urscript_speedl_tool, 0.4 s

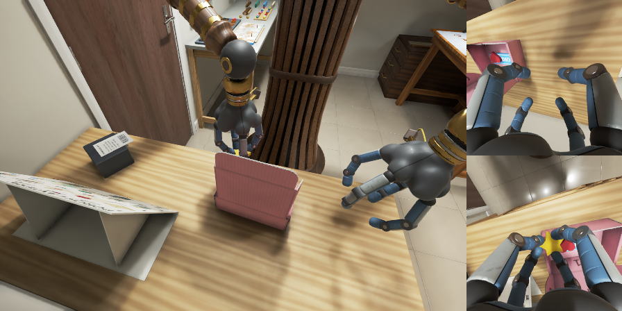R 14 484 484, 1 100 0, 22 -1 -97, 29, tips 0 -13 178, 32 0 178, -1 35 178, -18 0 178. L 308 441 273, -37 93 3, 88 33 35, 82, tips 0 51 179, 51 0 178, 0 -51 178, -51 0 179. Base. Camera 1396, 0 73 69, 100 0 0

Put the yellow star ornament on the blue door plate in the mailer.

speedl(in_tool([0.105, 0.206, 0.010, 0.01, 0.00, -0.47]), a=5) # right
rq_move(237) # right
set_thumb([-0.001, 0.000, -0.002]) # right
set_index([-0.006, -0.002, -0.003]) # right
set_middle([0.000, -0.006, -0.004]) # right
set_ring([0.000, 0.000, 0.000]) # right
speedl(in_tool([0.000, 0.000, 0.000, 0.00, 0.00, 0.00]), a=5) # left
rq_move(147) # left
set_thumb([0.000, 0.000, 0.000]) # left
set_index([0.000, 0.000, 0.000]) # left
set_middle([0.000, 0.000, 0.000]) # left
set_ring([0.000, 0.000, 0.000]) # left
set_base([0.000, 0.000, 0.000])
